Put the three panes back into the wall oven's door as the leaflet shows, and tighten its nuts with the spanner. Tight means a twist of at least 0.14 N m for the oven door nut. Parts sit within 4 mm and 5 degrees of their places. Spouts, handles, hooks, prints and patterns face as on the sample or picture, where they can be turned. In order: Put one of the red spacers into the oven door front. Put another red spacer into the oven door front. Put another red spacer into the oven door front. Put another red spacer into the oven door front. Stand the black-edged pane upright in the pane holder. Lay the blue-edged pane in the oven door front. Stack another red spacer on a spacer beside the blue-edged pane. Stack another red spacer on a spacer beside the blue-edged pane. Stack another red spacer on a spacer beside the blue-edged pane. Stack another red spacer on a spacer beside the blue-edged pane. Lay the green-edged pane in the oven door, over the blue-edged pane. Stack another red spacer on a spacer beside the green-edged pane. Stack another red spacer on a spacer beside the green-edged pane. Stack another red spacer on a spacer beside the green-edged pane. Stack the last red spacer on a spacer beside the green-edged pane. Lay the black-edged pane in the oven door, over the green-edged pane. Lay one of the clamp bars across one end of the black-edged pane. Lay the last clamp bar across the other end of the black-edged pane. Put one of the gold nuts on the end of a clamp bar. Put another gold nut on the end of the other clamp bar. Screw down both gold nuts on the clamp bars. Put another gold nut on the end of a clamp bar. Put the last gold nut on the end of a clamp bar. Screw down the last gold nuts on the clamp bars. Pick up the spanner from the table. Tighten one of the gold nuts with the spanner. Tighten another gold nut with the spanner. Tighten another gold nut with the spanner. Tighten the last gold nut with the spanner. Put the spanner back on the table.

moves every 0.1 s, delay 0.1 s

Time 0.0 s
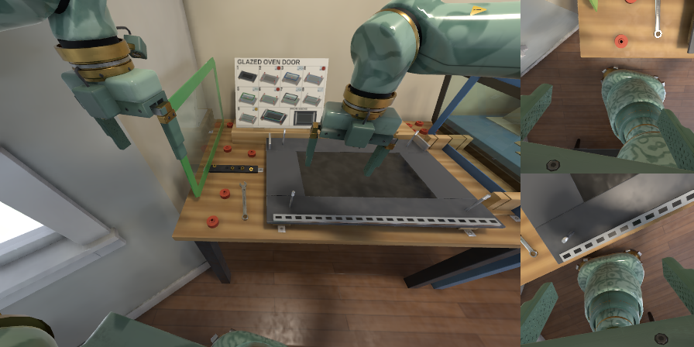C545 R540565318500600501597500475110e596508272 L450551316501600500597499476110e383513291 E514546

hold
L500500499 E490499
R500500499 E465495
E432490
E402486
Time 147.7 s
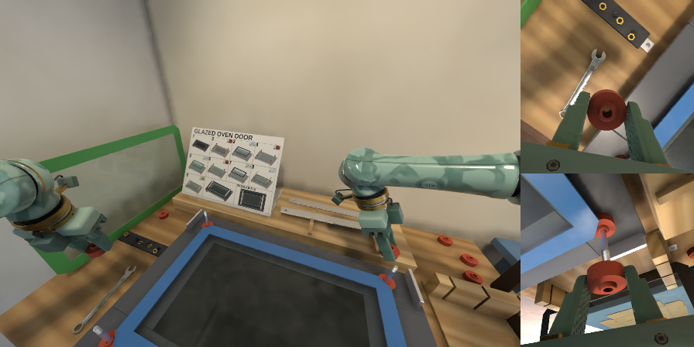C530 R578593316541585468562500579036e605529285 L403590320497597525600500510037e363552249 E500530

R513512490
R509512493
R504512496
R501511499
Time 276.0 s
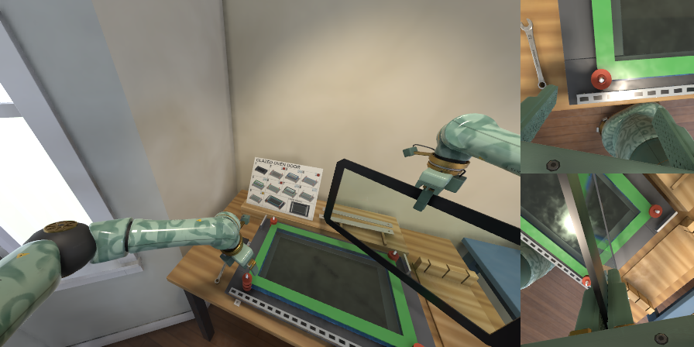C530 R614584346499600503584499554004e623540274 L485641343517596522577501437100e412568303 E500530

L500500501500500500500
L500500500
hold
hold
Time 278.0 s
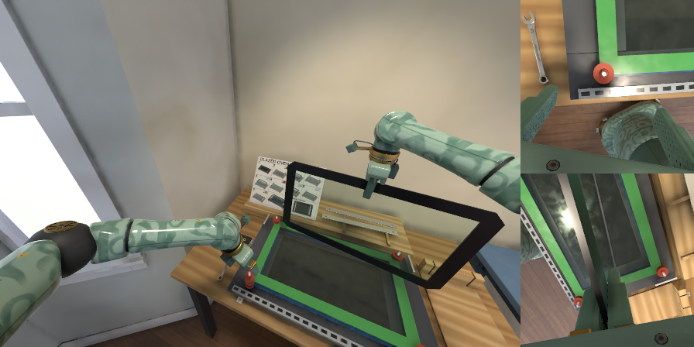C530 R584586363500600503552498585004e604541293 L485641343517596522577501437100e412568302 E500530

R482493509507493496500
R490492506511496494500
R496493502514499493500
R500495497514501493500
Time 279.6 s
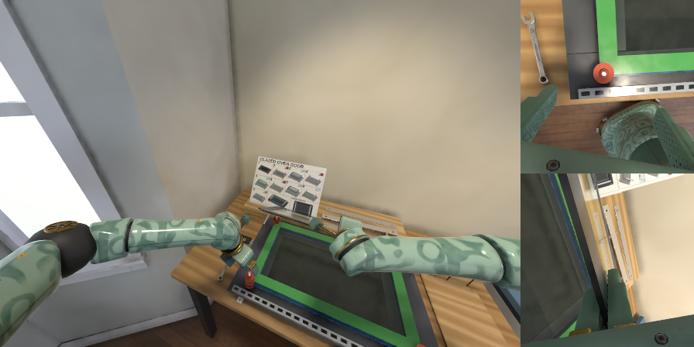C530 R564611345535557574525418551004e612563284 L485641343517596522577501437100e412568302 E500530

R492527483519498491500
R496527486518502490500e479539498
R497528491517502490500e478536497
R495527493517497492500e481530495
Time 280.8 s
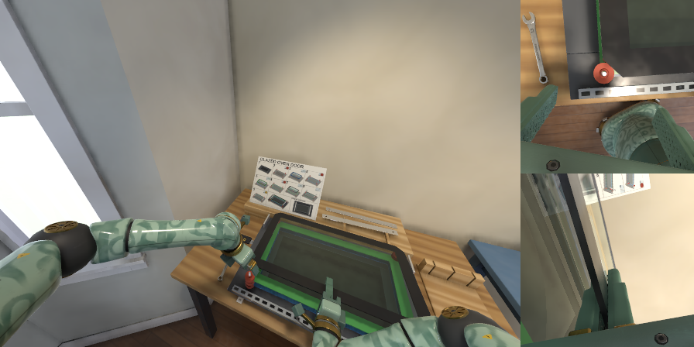C530 R559652333541509591504400508004e589600277 L485641343517596522577501437100e412568302 E500530

hold
R501490501510500495500
hold
hold
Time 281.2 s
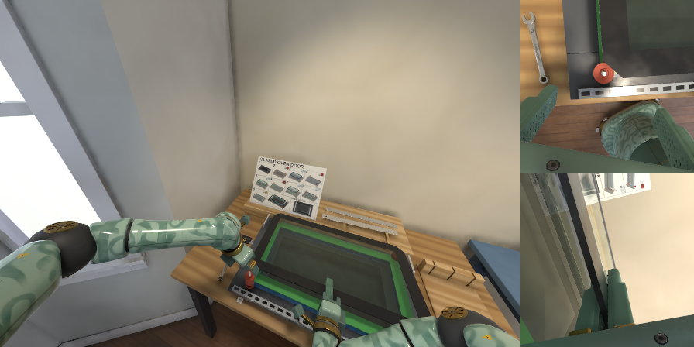C530 R559652333540508591504400508004e589599277 L485641343517596522577501437100e412568302 E500530

R499498500509498495500
R500503502511499494500
R500507502 L499499499
R500509500509503496500
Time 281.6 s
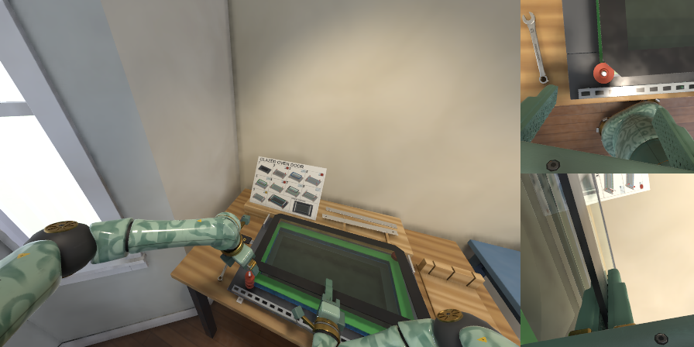C530 R559655334539506592502400506004e587601277 L485641343517596522577501437100e412568302 E500530

R499509499
R499505499
R500501499
R501498499
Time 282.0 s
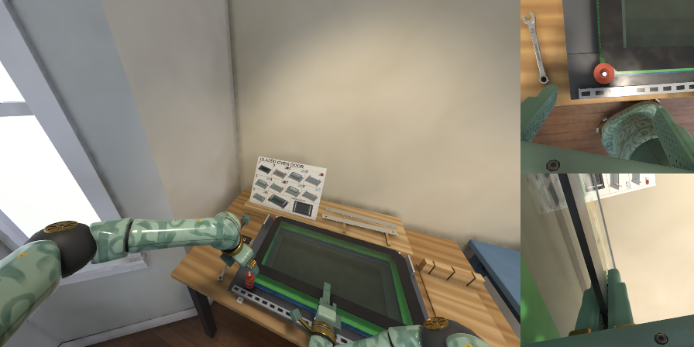C530 R558662334541506591502400506004e582604275 L484641343517596522577501437100e412568302 E500530

R500496500507501497500
R499495499505499498500
R500494500505499498500
R500495500
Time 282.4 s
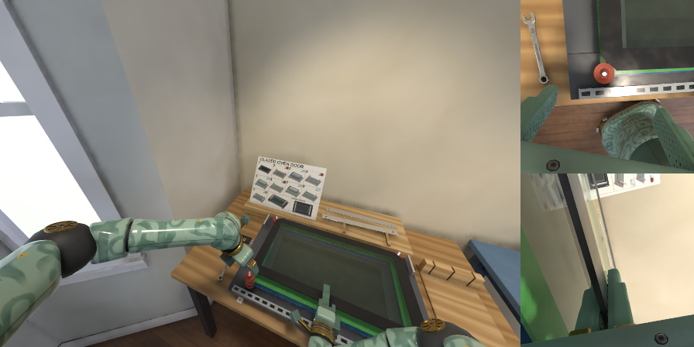C530 R559664334541508591503400507004e582605275 L485641343517596522577501437100e412568302 E500530

Re494502500
hold
hold
hold
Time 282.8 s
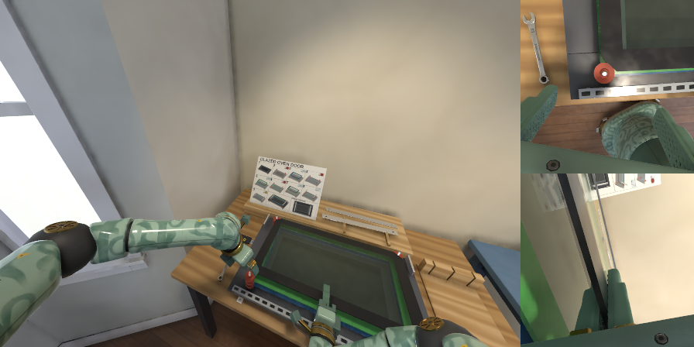C530 R559664334541508591503400507004e582604276 L485641343517596522577501437100e412568302 E500530

R500497499507501497500
R500499499508501497500
R500499499509501497500
R500499499510501497500
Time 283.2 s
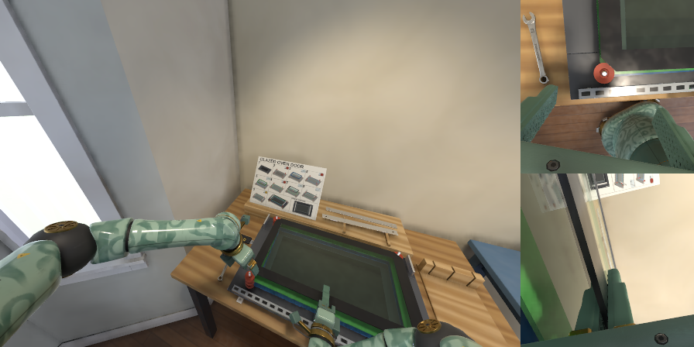C530 R559665334541506591502400506004e580606275 L485641343517596522577501437100e412568302 E500530

hold
R500497500503500499520
R500496500503500499500
hold
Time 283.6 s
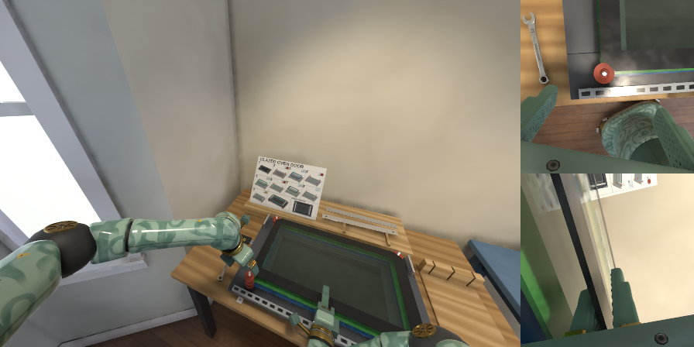C530 R559666334541504591501400504025e579607275 L485641343517596522577501437100e412568302 E500530

hold
hold
R500499499498500501500
R500500499495500502500
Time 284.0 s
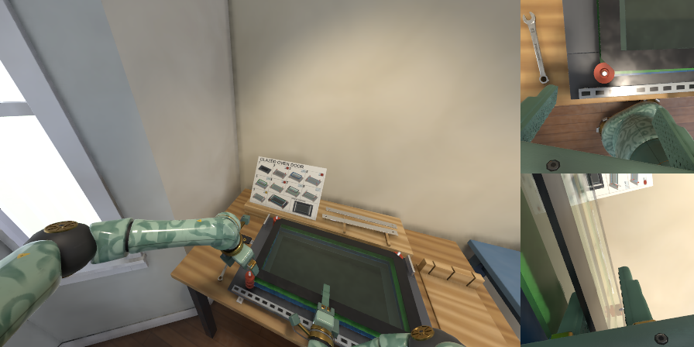C530 R559666334542501591500400501025e577608274 L485641343517596522577501437100e412568302 E500530

R500502499491500504500
R499503499489500505500
R498502497490500505500e510489510
R497500494492500504500
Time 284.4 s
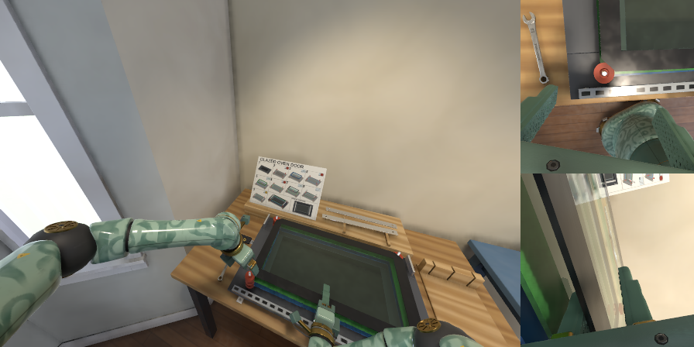C530 R559668334541513590505401512025e581605276 L485641343517596522577501437100e412568302 E500530

R494498486495500502500
R492496480
R491496477
R491495477
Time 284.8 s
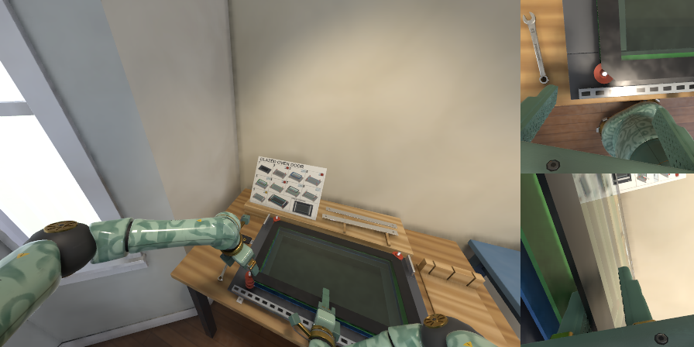C530 R557668330541521589508402519024e584604276 L485641343517596522577501437100e412567302 E500530

R491495479
R492496482e500504494
R495497489
hold
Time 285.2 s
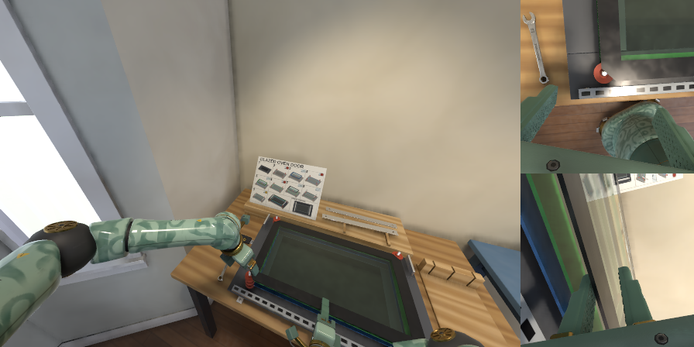C530 R553666322541521589508402520024e584606272 L485641343517596522577501437100e412568302 E500530

hold
hold
R500497499
R500497501
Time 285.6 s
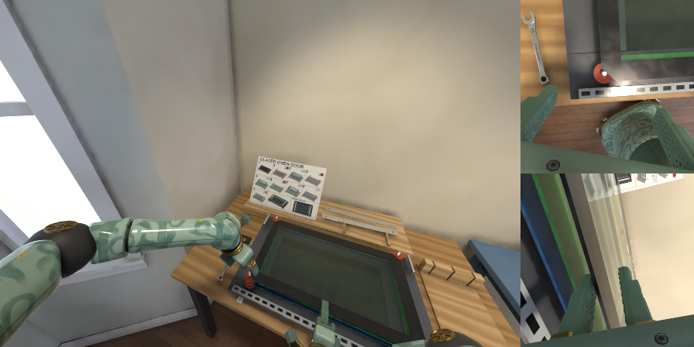C530 R553666321540522589509402520025e584606272 L485641343517596522577501437100e412568302 E500530

R501497502
R501497503
R502498503
R502498503
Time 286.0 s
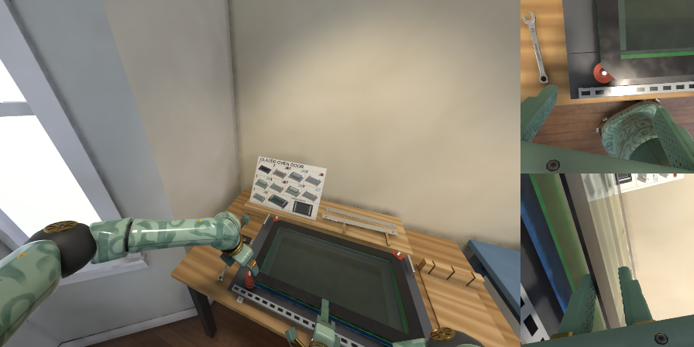C530 R553666322541522589509402520025e584606273 L485641343517596522577501437100e412568302 E500530

R501497503500500500500
R501497503
R501499502
R501501501
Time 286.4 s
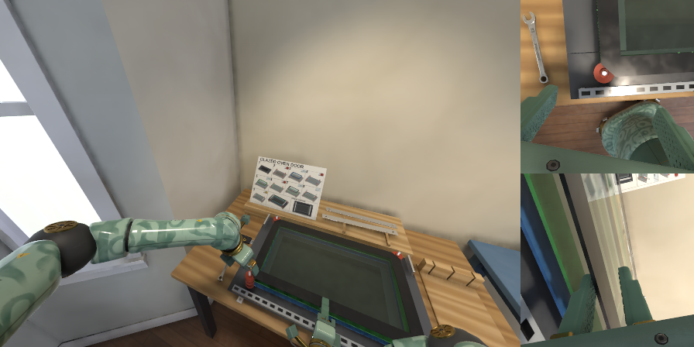C530 R554666323540523589509403521025e585605273 L485641343517596522577501437100e412568302 E500530

R500502500
R500503500
R499503500
R499502499
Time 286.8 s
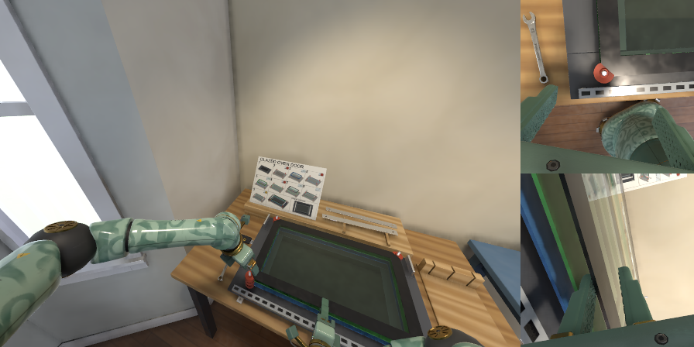C530 R554668323540522589509403521025e584606273 L485641343517596522577501437100e412568302 E500530

R499500497
R498499494
R496498490
R495497487
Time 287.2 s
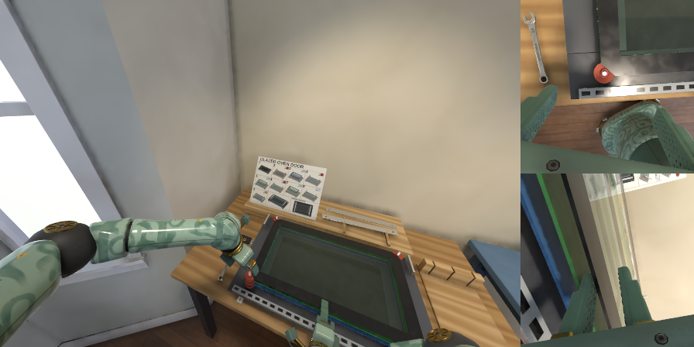C530 R553668322540522589509402520024e583607272 L485641343517596522577501437100e412568302 E500530

R494495484
R494493485
R496495491
hold
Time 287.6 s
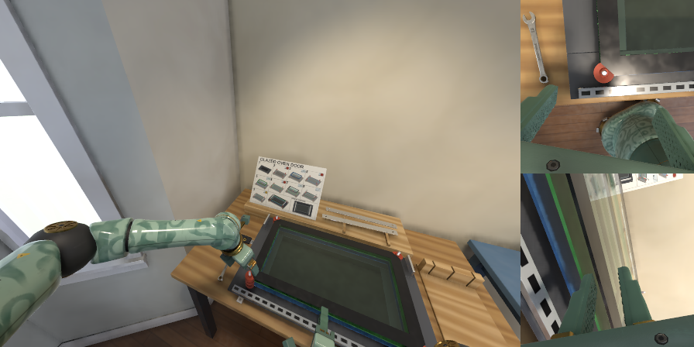C530 R551666316540522589509403520024e584609269 L485641343517596522577501437100e412568302 E500530

hold
hold
R502498499498500501500 L493496501500500500495
R504496498494500502500e510491507 L484492502499501501500
R507493498490500504500e517485510 L473487504498501502495
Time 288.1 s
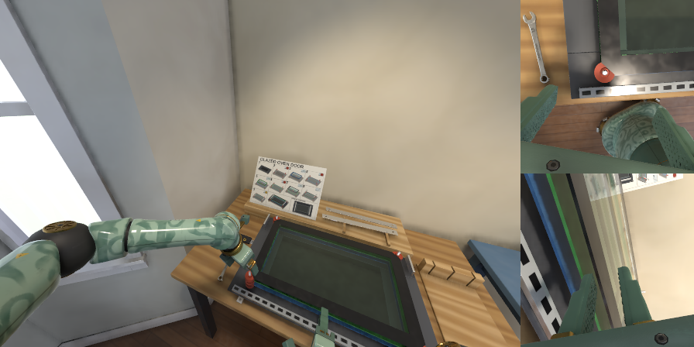C530 R551666316540523588509403522024e585608269 L483640343517596522577501437095e411567302 E500530

R510491498487500506500e523480511 L464483506498501502500
R512490497485501507500e526476511 L458480508497502502495
R512489497484501507500 L455479508497502503500
R512489497483500507500 L454478508497502503495
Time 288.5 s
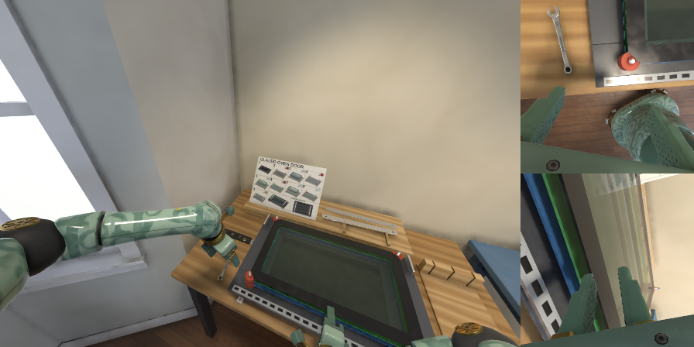C530 R555662315538543582518410539024e595600273 L469633346515597518576501435085e401562299 E500530

R511487496483500507500 L454478508497502503500
R508477496483500508500 L454478508497502503495
R504465497483500508500e526463506 L453477508497501503500
R501457497484500507500e522461506 L454478508497501503495
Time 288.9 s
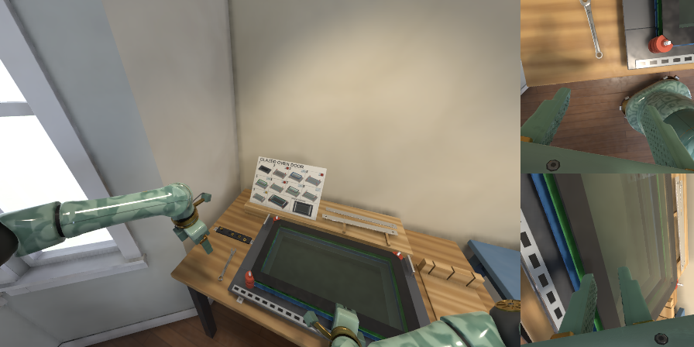C530 R559655313531567568528426561024e607586276 L448623350511598514574501432075e390555293 E500530

R500451497484501507500 L453478509497502503500
R499449497483501507500 L453478509497502503495
R499449497483500507500 L454478508497502503500
R498450497483500507500 L455479508497502503495
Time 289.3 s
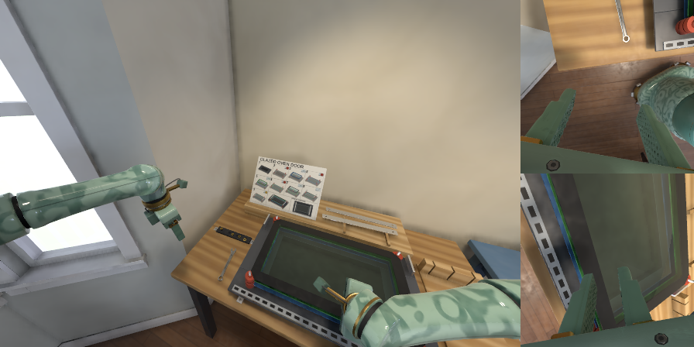C530 R559634311521585548535447577024e617569277 L427613354508599509572500430065e384550288 E500530

R498448497482500507500 L453478508497501503500
R498447496482500507500 L453477508497501503495
R499447496483501507500 L454478508497502504500
R498450497484501507500 L458480507498502504495
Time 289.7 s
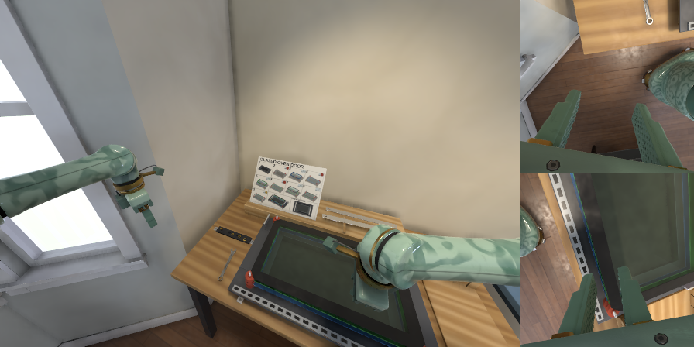C530 R558612309510596525539473588024e622552276 L406604357505600504570499429055e382546286 E500530

R498456497486500506500 L463483506498501503500
R499467498489500504500 L472487505499501502497
R500479499493500503500 L483491504499501502500
R500489500496500502500 L492495502
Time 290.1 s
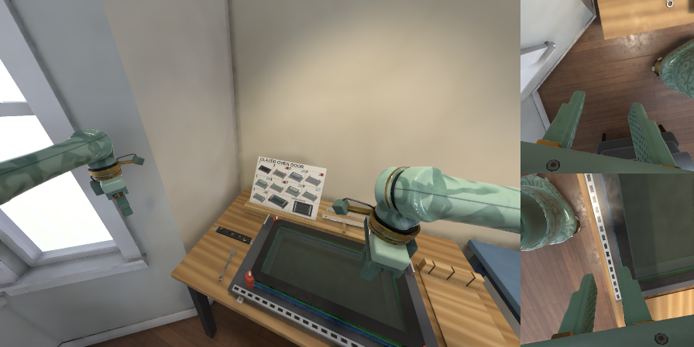C530 R557593307501600504540496591024e622541275 L390596360501600500568499427047e383544288 E500530

hold
hold
hold
R500499500
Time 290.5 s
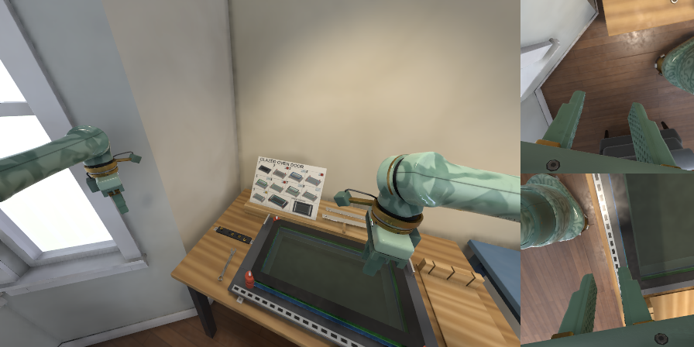C530 R557590307499600501540500591024e622540275 L388595360500600500568500426047e384543288 E500530

B501499497
B504498492
B507497485
B509496479
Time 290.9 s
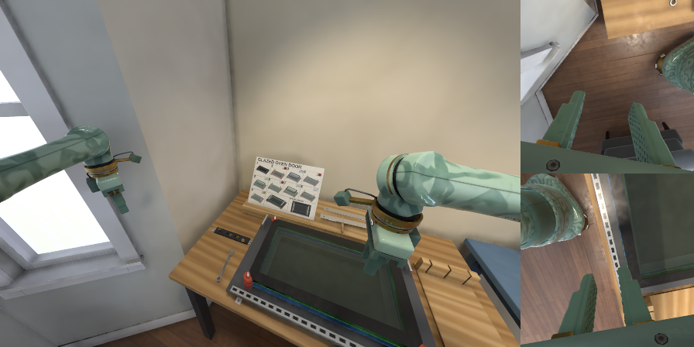C530 R557590308499600501540499591024e622540276 L388595361500600500568500427047e384543288 E500530

B511495474
B513493469
B516492463
B518491458
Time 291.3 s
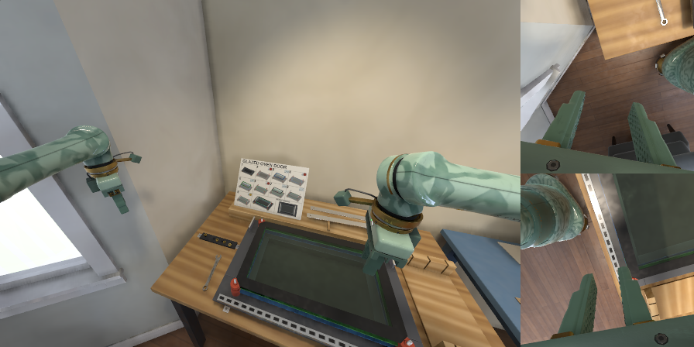C530 R557590308499600501541499591024e621540276 L388595360500600500568500427047e383543286 E500530

B519490454
B521489451
B523488447
B524487443
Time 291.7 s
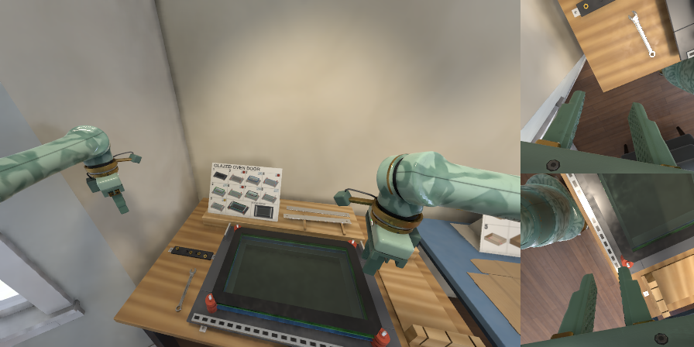C530 R557590308499600501541499591024e621540277 L388595360500600500568500427047e383543285 E500530

B525486441
B526486438
B526486437
B527485436
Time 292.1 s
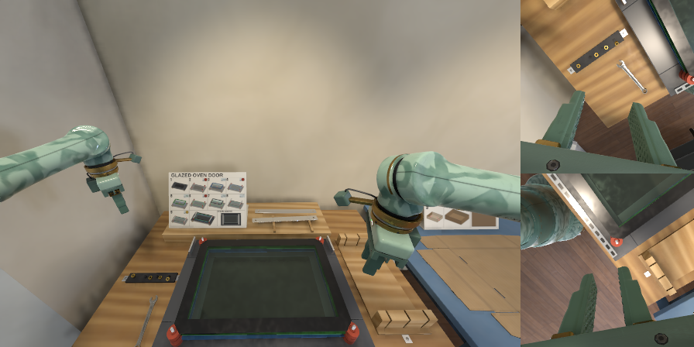C530 R557590308499600501541500591024e620540276 L388595360500600500568500427047e382543284 E500530

B528485435
B527485436
B526485437
B526486438
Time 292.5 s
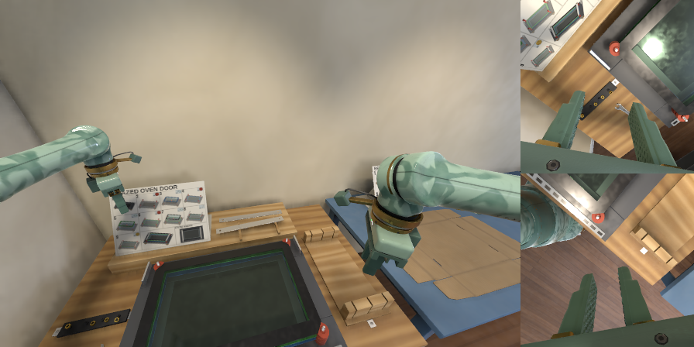C530 R557590307499600501541500591024e620540276 L388595360500600499568500427047e382543284 E500530

B526486438
B525486440
B524487443
B523488447
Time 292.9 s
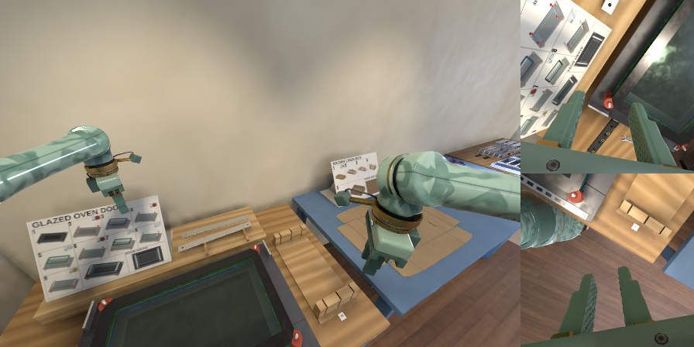C530 R557590308499600501541499591024e620540276 L388595360500600500568500427047e382543284 E500530

B521489451
B519490454
B517491459
B516492463
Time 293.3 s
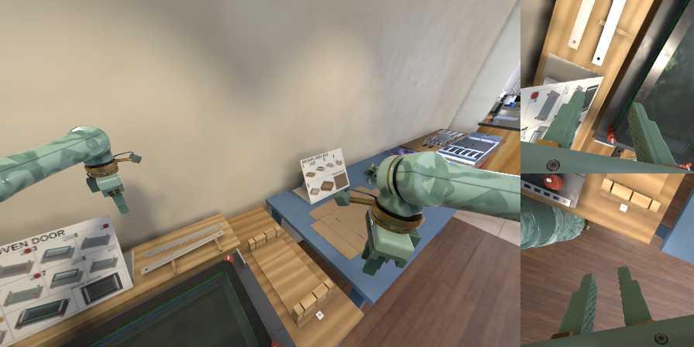C530 R557590308499600501541500591024e621540276 L388595360500600500568500427047e383543285 E500530

B514493468
B511494474
B508496480
B506497486
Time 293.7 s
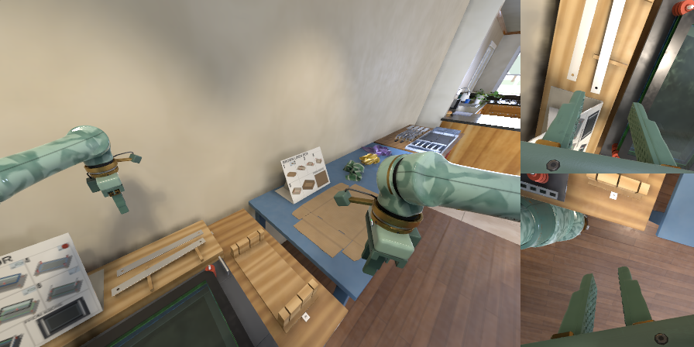C530 R557590307499600501541500591024e621540275 L388595360500600499568500427047e383543287 E500530

B504498492
hold
hold
hold
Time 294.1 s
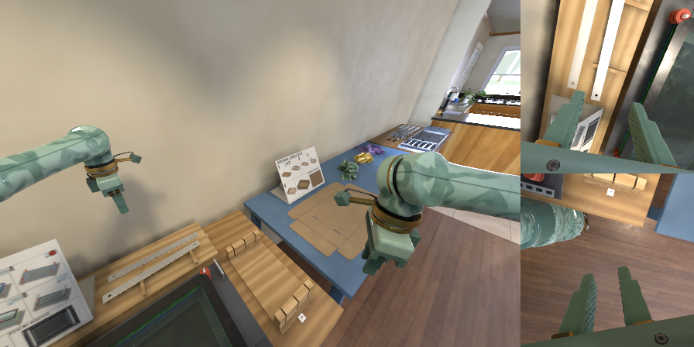C530 R557590308499600501541500591024e622540275 L388595360500600500568500427047e384543288 E500530

hold
hold
hold
R500501500 L500501500
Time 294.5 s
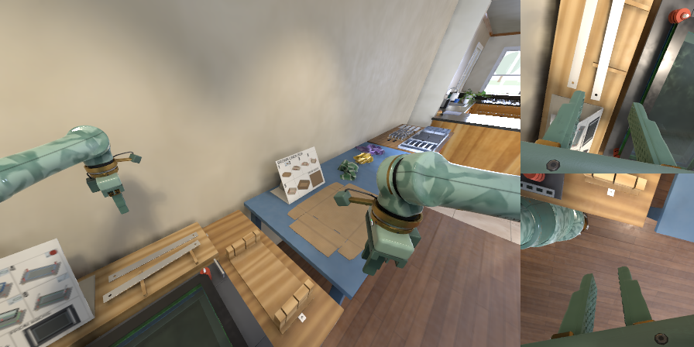C530 R557590308499600501541499591024e622540275 L388595360500600500568500427047e384543288 E500530

R500505499e500504500 L500505499e499508500
R500510499e500509501 L500510499e499517502
R500514500e500514501 L500514500e499521501
R500518501e501516501 L500518501e499521501
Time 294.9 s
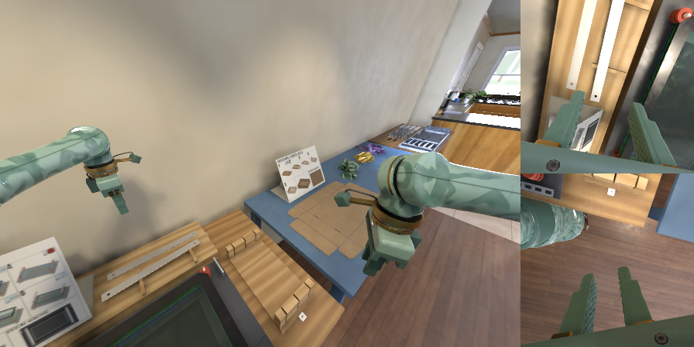C530 R557590307499600501540499591024e622539275 L388595360500600500568500427047e384544288 E500530

R500522500e501519502 L500523500e498523501
R500523499e501521502 L500523499e497525500
R500520499e501520502 L500520499e497522501
R500518500e501518502 L500518500e498521501
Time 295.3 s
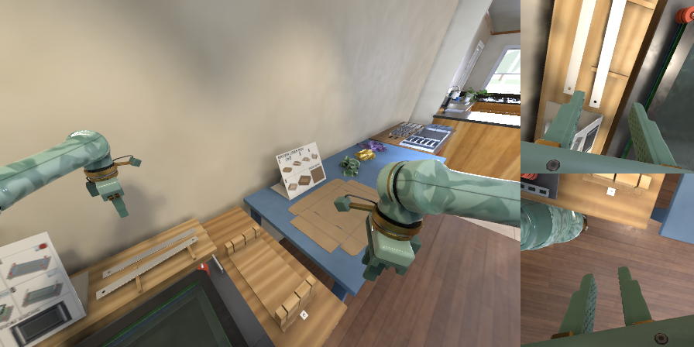C530 R557592306499600501541499591024e623540274 L388598358500600500568500427047e383546287 E500530

R500517500e501517502 L500516500e498520501
R500518500e501518502 L500518499e497520501
R500518499e501519502 L500518500e497520501
R500519499e501520503 L500519500e497522501
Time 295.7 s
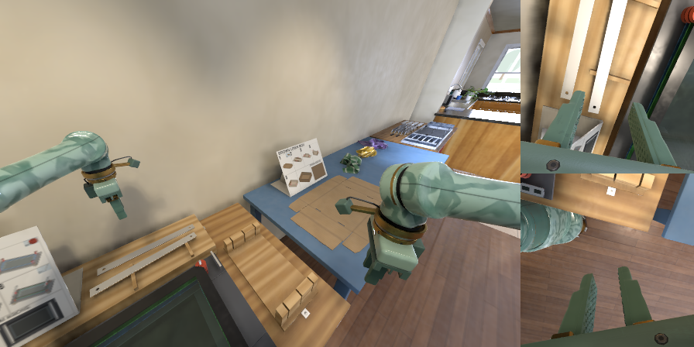C530 R557592304499600501541499591024e623539273 L388597357500600500568500427047e382547285 E500530

R500520500e501521503 L500520500e497523501
R500519500499500500500e501520503 L500520499e497522501
R500516500e501517503 L500516499e497518502
R500518499e501518502 L500518499e497520502
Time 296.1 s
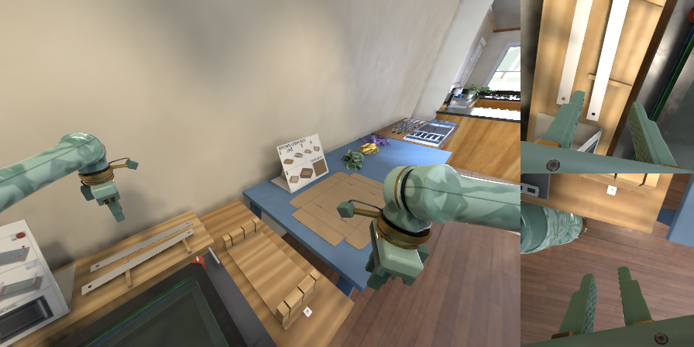C530 R557592302499600500541500591024e623540272 L388598354500600500568500426047e380548283 E500530

R501518499e502518502 L500518499e497520502
R500517500e502518502 L500517500e497519502
R500517499e501518503 L500517500e497519502
R500517499e501518503 L500517499e497519502
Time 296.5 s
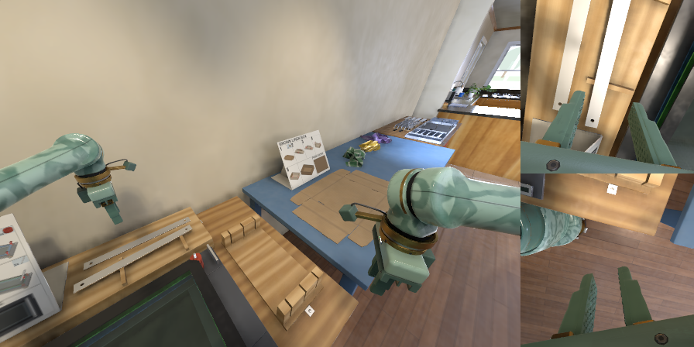C530 R557592299499600500541500591024e624540270 L388597352500600500568500427047e379549281 E500530

R500515500e501516503 L500515499499500500500e497517502
R500518500e501519504 L500518499e497520502
R500520500e502521504 L500520500e496522501
R500521500e502521504 L500521500e495523501
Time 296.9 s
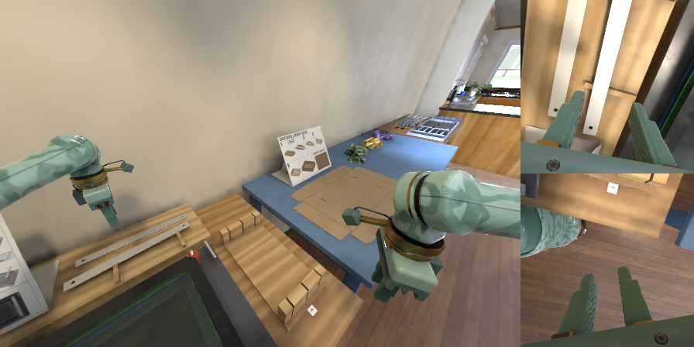C530 R557592296499600500541500591024e624539269 L388597349500600499568499426047e378549278 E500530

R500521499e502522504 L500521499e495524500
R500520499e502522504 L500520499e495523500
R500520499e502521504 L500520499e495522501
R500519499e502521505 L500519500e495522501
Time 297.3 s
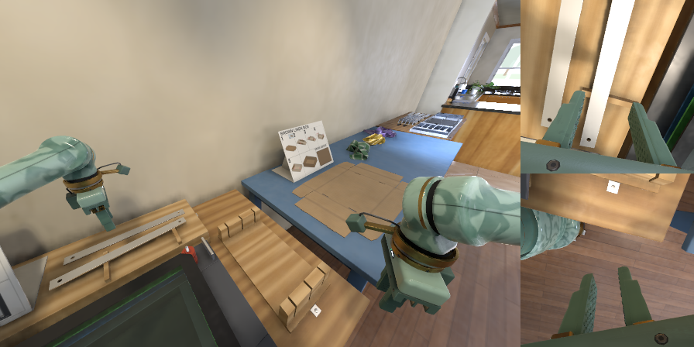C530 R557591292499600500541500591024e625539267 L388597344500600499568499427047e375549274 E500530

R500516499e502520505 L500515500501500500500e495522501
R500512499e501516504 L500511499e496518500
R500508499501500500500e501510502 L500507498e497511500
hold
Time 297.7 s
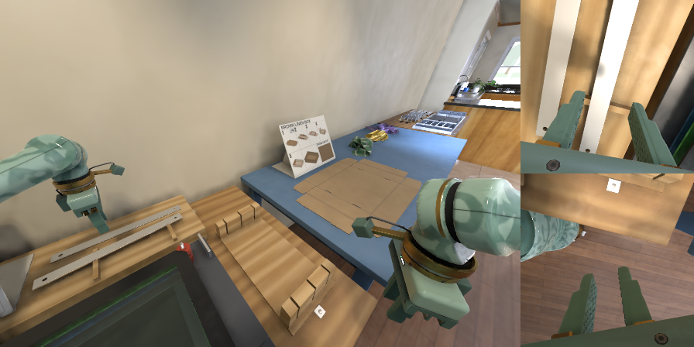C530 R557589288499600500541500591024e626539264 L388594340500600500568500427047e373550270 E500530

hold
hold
hold
hold
L503497504
